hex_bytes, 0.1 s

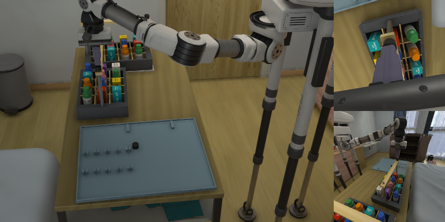R -243 714 1311, 1 100 0, -99 1 -11, 0. Base. Camera 959, 0 58 82, 100 0 0

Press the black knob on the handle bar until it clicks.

7FF80082F800800800FFF800800800
